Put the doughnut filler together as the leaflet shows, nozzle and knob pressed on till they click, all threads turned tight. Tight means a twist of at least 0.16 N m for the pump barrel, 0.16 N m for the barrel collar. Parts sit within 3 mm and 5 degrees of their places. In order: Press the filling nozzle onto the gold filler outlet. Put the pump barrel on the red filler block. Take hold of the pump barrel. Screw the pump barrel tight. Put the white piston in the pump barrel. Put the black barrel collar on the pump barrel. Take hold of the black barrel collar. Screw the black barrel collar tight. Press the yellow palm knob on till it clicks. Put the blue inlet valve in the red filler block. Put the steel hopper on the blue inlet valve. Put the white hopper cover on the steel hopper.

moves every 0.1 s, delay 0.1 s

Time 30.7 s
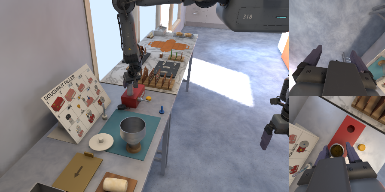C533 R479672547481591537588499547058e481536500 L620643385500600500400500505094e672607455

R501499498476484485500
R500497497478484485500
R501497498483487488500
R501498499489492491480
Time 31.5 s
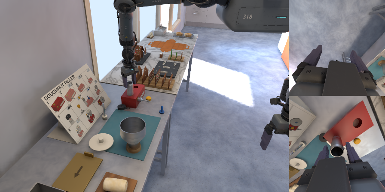C533 R479671546500600501574500567044e482539504 L620643385500600500400500505094e672607455

hold
R500501501500500500500
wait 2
R500501501500524500500
R500501501500548500500
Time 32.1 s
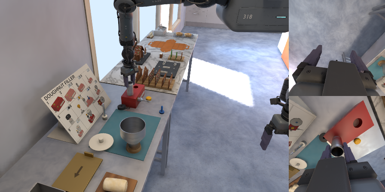C533 R479671546500600500577500564041e482539504 L620643385500600500400500505094e672607455

R500500501500556500500
R500500500500557500500
R499500500500557500500
R498500500500557500500
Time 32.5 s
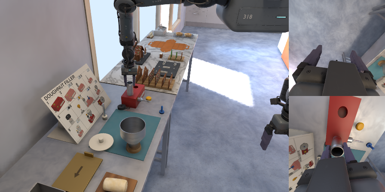C533 R480671546500600500597500474041e482539504 L620643385500600500400500505094e672607455

R498500500500557500500
R497500500500557500500
R497500501500557500500
R496500501501557501500
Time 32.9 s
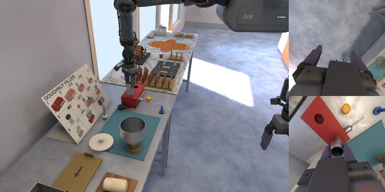C533 R480672546501600500552500415041e482539504 L620643384500600500400500505094e672607455

R496500502501556501500
R496500502501556501500
R496500503501557501500
R496500503501557501500
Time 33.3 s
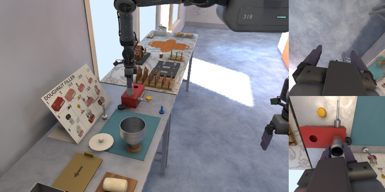C533 R480672545501600500470500405041e482539504 L620643384500600500400500505094e672607455

R496500504501557501500
R496500504501556500500
R497500505501556500500
R497499505501557500500
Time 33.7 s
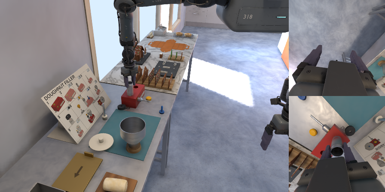C533 R480672545500600499408500461041e482539505 L620643384500600500400500505094e672607455

R498499505502557500500
R498499505502557500500
R499499505501557500500
R499499505501557500500
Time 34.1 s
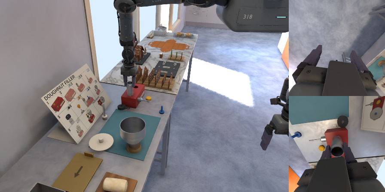C533 R479672545500600499411500545041e482539505 L620643384500600500400500505094e672607455

R500499505501556500500
R500499505501553499510
R501499504501533499500
R501499504501511500500
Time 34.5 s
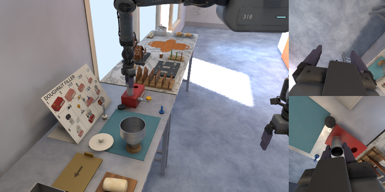C533 R479672545500600500472500596041e482539505 L620643384500600500400500505094e672607455

hold
hold
hold
R500500499500496500500
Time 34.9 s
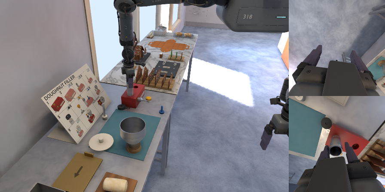C533 R479672546500600501473499596051e482539505 L620643385500600500400500505094e672607455

R500500499500476500500
R500500500500454500500
R500500500500444500500
R500500500500443499500
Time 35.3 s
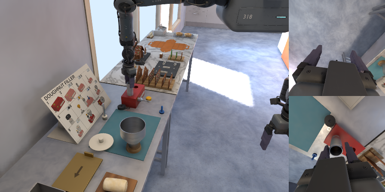C533 R479672546500600501432499574051e482539505 L620643385500600500400500505094e672607455

R500500500500442499500
R499500500500442500500
R500500500500442500500
R500500500500442500500
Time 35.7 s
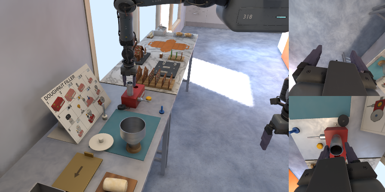C533 R479672546500600500400500495051e482539505 L620643385500600500400500505094e672607455

R500500500500442500500
R500500500500443500500
R500500500500443500500
R500500500500442500500
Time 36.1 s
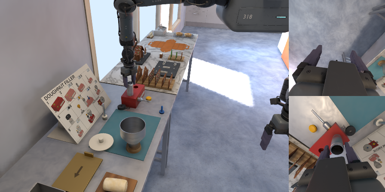C533 R479672546500600501449500414051e482539505 L620643385500600500400500505094e672607455

R500500500500442500500
R500500500500443500500
R500500500500442500500
R500500500500442499500
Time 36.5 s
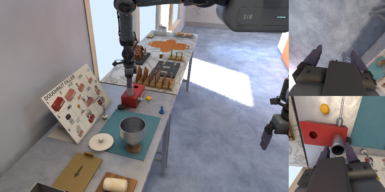C533 R479672546500600500523501403051e482539505 L620643385500600500400500505094e672607455

R500500500500443499500
R500500500500443500500
R500500500500442500500
R500500500500442500500
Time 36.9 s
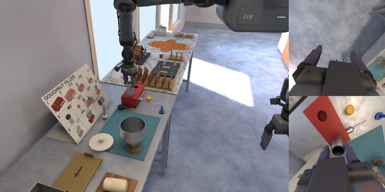C533 R479672546500600501594500465051e482539505 L620643385500600500400500505094e672607455

R500500500500442500500
R500500500500446500487
R500501500500467500500
R500501500500489500500
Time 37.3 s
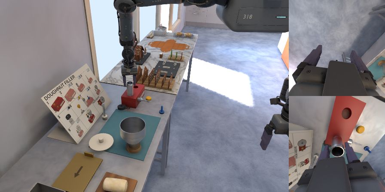C533 R479672546499600501593500536051e482539505 L620643385500600500400500505094e672607455

R500501500
hold
hold
hold
